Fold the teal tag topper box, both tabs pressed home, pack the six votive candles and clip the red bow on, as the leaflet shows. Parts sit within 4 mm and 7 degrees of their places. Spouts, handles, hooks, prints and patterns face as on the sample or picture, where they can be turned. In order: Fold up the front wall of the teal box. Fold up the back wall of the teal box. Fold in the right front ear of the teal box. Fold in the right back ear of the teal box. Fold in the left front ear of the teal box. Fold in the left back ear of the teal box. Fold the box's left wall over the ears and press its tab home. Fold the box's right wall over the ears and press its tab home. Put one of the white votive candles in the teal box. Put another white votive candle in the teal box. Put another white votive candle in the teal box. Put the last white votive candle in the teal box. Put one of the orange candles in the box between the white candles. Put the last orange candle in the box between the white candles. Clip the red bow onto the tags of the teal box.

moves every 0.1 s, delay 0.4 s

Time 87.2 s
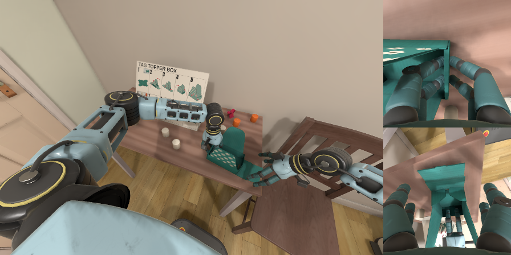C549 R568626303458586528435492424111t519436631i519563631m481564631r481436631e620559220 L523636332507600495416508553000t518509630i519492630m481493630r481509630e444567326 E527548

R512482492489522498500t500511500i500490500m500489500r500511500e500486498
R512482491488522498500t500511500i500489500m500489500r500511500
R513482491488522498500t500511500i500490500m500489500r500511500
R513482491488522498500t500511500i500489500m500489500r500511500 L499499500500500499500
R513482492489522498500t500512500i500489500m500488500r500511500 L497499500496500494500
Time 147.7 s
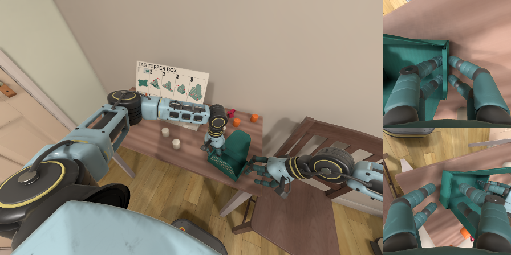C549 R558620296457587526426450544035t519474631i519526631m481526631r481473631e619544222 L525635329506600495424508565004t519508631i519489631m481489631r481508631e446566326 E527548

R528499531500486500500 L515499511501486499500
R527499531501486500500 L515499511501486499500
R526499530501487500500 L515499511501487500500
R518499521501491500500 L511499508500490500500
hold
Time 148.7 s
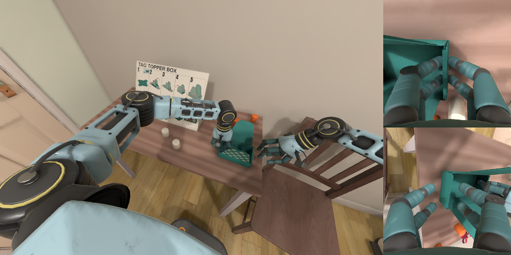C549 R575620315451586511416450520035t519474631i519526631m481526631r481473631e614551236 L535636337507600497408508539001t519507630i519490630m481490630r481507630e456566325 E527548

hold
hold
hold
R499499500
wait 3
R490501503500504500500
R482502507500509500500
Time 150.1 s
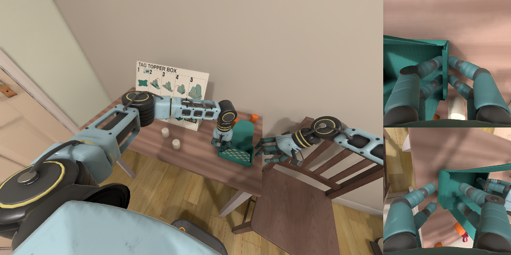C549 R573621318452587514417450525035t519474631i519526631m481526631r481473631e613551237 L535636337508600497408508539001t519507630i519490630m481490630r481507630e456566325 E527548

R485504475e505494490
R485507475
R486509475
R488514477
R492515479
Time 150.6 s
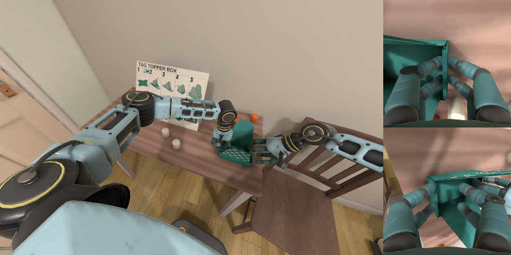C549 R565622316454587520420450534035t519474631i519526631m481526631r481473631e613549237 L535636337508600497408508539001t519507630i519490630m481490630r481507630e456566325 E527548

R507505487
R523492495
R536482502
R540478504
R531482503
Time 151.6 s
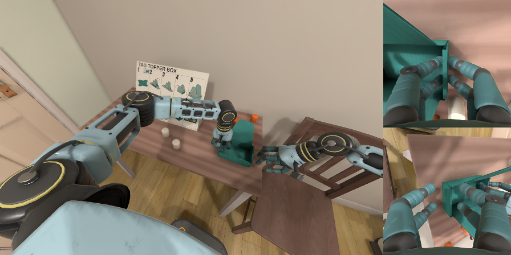C549 R573620308454586519421450534036t519474631i519526631m481526631r481473631e618548227 L535636337508600497408508539001t519507630i519490630m481490630r481507630e456567325 E527548

R515499505497500493500 L500499499500501499500t500494498i500511496m500512495r500489495
R532499510495500486500 L501499499500501498500t500498499i500504498m500504498r500496498
R545499514492500481500 L501499499t500501500i500499500m500499500r500501500
R547500515492500480500 L500498499499500498500t500503500i500497500m500497500r500503500
R536499511494501484500 L499493499498500497500t500505500i500495500m500495500r500505500
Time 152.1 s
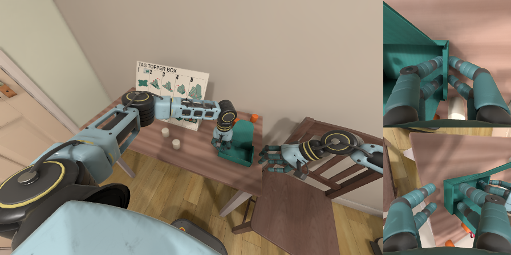C549 R574620308454587519420450534036t519474631i519526631m481526631r481473631e618548227 L535636337508600497408508539002t519508630i519490630m481490630r481507630e456567325 E527548

L498485499498500495500t500518500i500483500m500484500r500518500
L497474500498500495500t500516500i500486500m500486500r500516500
R502499499499500498500 L493465502499499496500t500511500i500491500m500491500r500512500
L478467509499494496500
L463473517499489494500e456489501
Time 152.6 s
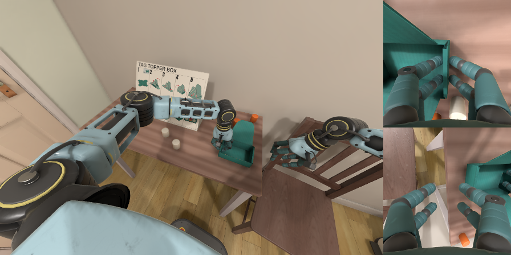C549 R590621313474596511412471538036t519474631i519526631m481526631r481474631e614544233 L535635337510599495409511539010t519512631i519485631m481486631r481512631e455567325 E527548

L457481530499485493500e451493498
L463486541498482492500e462496497
L482491550498481491500e483499498
L501496556498481491500
L519499555499481491500
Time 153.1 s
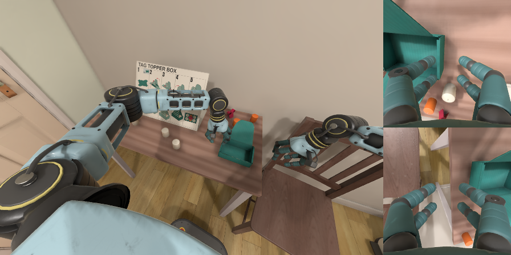C549 R591620313476597510411474538036t519474631i519526631m481526631r481474631e614544235 L528623340518598495407519533036t519526631i519474631m481474631r481526631e446563326 E527548

L531502549499481492500
L543505529500481492500
L548507508500482492500
L539507496500487493500
hold
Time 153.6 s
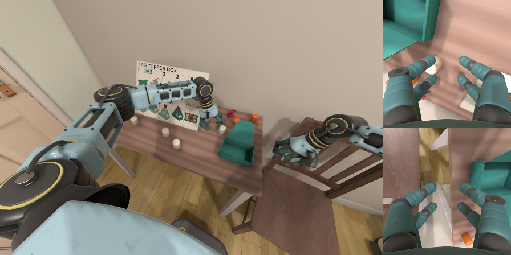C549 R591620313476597510411474538036t519474631i519526631m481526631r481474631e614544235 L526621361530595498405530508036t519526631i519474631m481474631r481526631e440562326 E527548

hold
L503500498501498499500
hold
hold
hold
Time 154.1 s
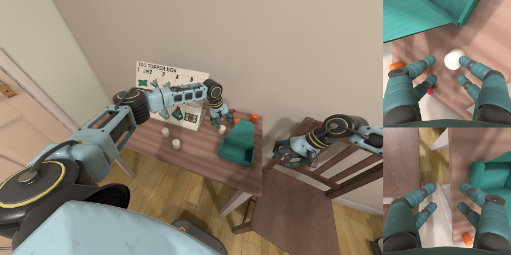C549 R591620313476597510411474538036t519474631i519526631m481526631r481474631e614543235 L540623365538592504408538490036t519526631i519474631m481474631r481526631e451565326 E527548

L499516499
L498530499e506511498
L498533499e506512497
L499524500t500495500i500505500m500505500r500494500
L499513499t500489500i500511500m500511500r500488500
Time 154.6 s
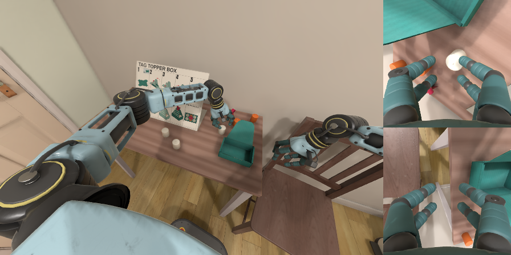C549 R591620313476597510411474538036t519474631i519526631m481526631r481474631e614543235 L540623365539592505408539489036t519526631i519474631m481474631r481526631e452566326 E527548

L499507499t500491500i500509500m500508500r500491500
Lt500497500i500506499m500505499r500495499
Lt500497498i500508497m500509497r500492497
Lt500495497i500512495m500513495r500489495
Li500510496m500512496r500490496
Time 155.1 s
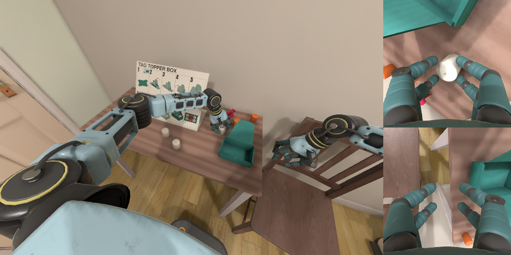C549 R591620313476597510411474538036t519474631i519526631m481526631r481474631e614544235 L540633365538592505408539489023t519519631i519480631m481480631r481520631e453569325 E527548

hold
L499499499m500509497
L499495499
L499488499500501500500
L498469500500504500500
L493453501500508500500
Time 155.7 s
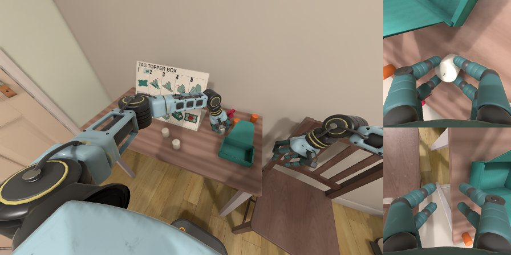C549 R591620313476597510411474538036t519474631i519526631m481526631r481474631e614544235 L540633365538592505408539489018t519517629i519483630m481483630r481517630e453570325 E527548

L477453505500510500500
L461464505500511500500
L453479489500512500500e455491499
R499499500 L454489468500512500500e449494496
L462496449500512500500e450496493
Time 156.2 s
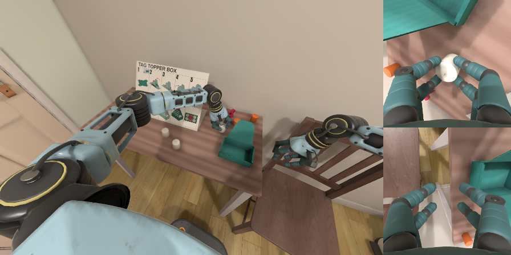C549 R591620313476597510411474538036t519474631i519526631m481526631r481474631e614544234 L540626365538592504408539492018t519517629i519483630m481483630r481517630e452567325 E527548

L474499439499512500500e460499492
L499501441499512500500e486501497
L525501448499513500500e515503503
L547502460499513500500e539505507
L560502468499513500500e557504508
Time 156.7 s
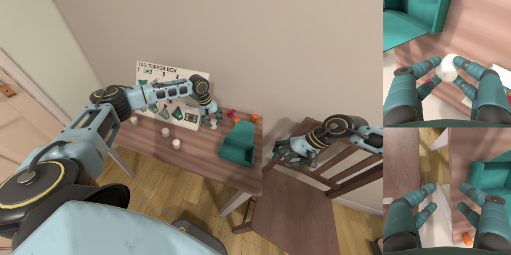C549 R591620313476597510411474538036t519474631i519526631m481526631r481474631e614544234 L525617359539592499408539507018t519517629i519483630m481483630r481517630e435563325 E527548

L566502474499512500500
L568501476500512500500
L568501477500512500500
L565501478501511499500
L547501484501508499500
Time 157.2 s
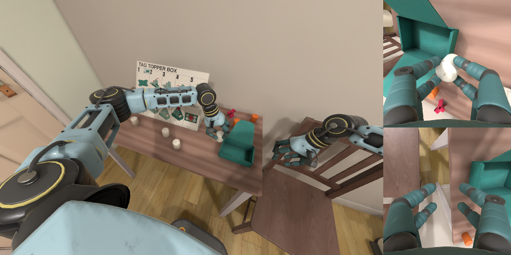C549 R591620313476597510411474538036t519474631i519526631m481526631r481474631e614544235 L534618340538592491410539522017t519517629i519483630m481483630r481517630e439564325 E527548

L527500490
hold
L502499498
hold
hold
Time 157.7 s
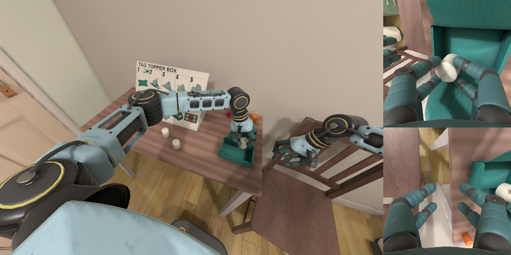C549 R591620313476597510411474538036t519474631i519526631m481526631r481474631e613543235 L559618332535592485415538536017t519517629i519483630m481483630r481517630e464565324 E527548

L500506499
L500513498
L500520498500501500500
L500524498
L499527498e505509497
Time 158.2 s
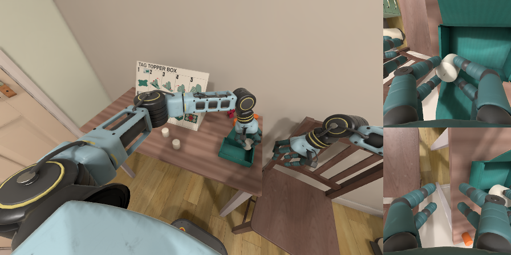C549 R591620313476597510411474538036t519474631i519526631m481526631r481474631e614544235 L562618331536592485416539537017t519517629i519483630m481483630r481517630e467565323 E527548

L499527499500500500500
L498523500t499496499m501510496
L498518499
hold
L499505499t500497499i500506498m500507497r500493497
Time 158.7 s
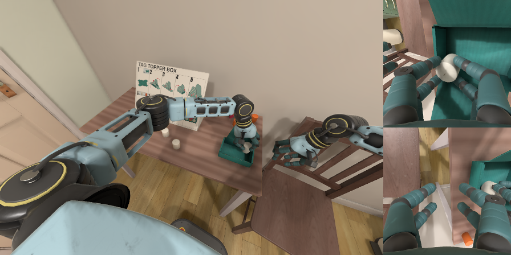C549 R591620313476597510411474538036t519474631i519526631m481526631r481474631e614544235 L563626330536592485416539538017t519517629i519483630m481483630r481517630e468569322 E527548

Lt500499499i500502499m500502499r500498499
Lt500501500i500499500m500499500r500501500
Lt500503500i500497500m500497500r500503500
Lt500504500i500497500m500497500r500504500
hold
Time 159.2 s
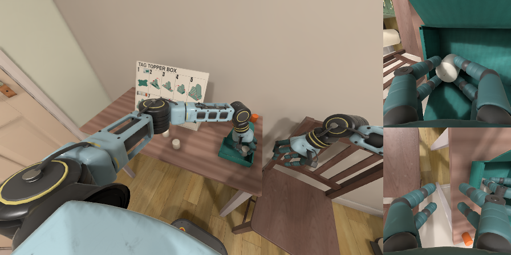C549 R591620313476597510411474538036t519474631i519526631m481526631r481474631e614543235 L562633331536592485416539537018t519517630i519483630m481483630r481517630e469571321 E527548

hold
hold
L499498499
L499495500
L499490500
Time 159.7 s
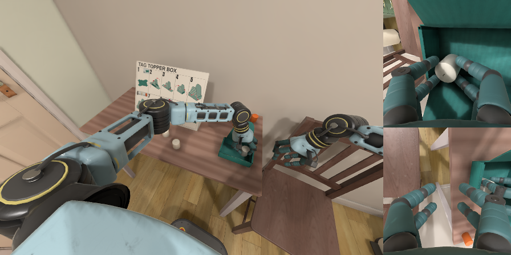C549 R591620313476597510411474538036t519474631i519526631m481526631r481474631e614543235 L562633331535592485416539537025t519521629i519480630m481479630r481521630e469571321 E527548

L499487500i500499500m500499500r500501500
L499485499t500501501i500498501m500498501r500502501
L499480499t500502502i500497501m500497501
L495477499t500504501i500496501m500496501r500504501
L475480502t500503501
L453488505i500497500m500497500
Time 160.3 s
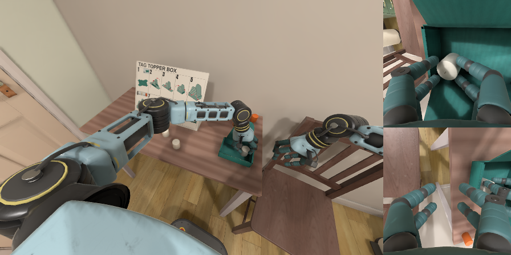C549 R591620313476597510411474538036t519474631i519526631m481526631r481474631e614543235 L562631331535592485416539538026t519521629i519479630m481479630r481522630e469570322 E527548

L435494508e439496511
L426498508i500499500
L423499509
L422499508
L422499508
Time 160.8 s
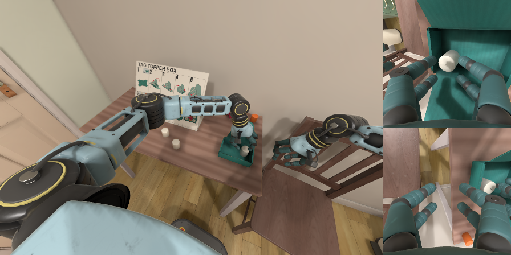C549 R591620313476597510411474538036t519474631i519526631m481526631r481474631e613543235 L557624331536592485416539537034t519525631i519475631m481475631r481525631e462567324 E527548

L422499508
L422500508e438491480
L423499508e441488476
L423499508
L423500508
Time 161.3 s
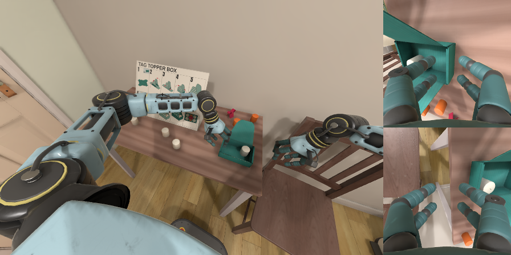C549 R591620313476597510411474538036t519474631i519526631m481526631r481474631e614543235 L528623335536592485416539537035t519526631i519474631m481474631r481526631e434566324 E527548

L423500508
L427499508
L446499505
hold
L487500500
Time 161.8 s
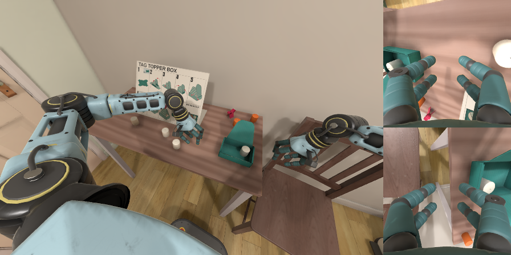C549 R591620313476597510411474538036t519474631i519526631m481526631r481474631e614544235 L498623339536592485416539537035t519526631i519474631m481474631r481526631e409562314 E527548

hold
hold
hold
L499516500
L500530500
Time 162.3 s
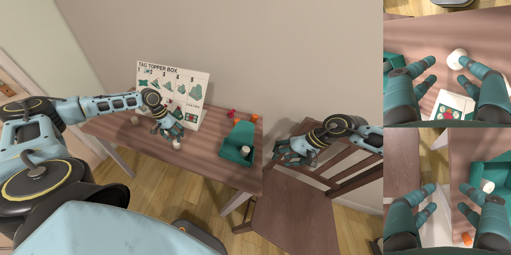C549 R592620313476597510411474538036t519474631i519526631m481526631r481474631e614544235 L479623341536592485416539537035t519526631i519474631m481474631r481526631e398559305 E527548

L500533500
L500524500t500494500i500505500m500505500r500494500
L500513499t500488500i500511500m500512500r500488500
L499507499t500492500i500511500
Lt500496499i500505499m500505499r500495499
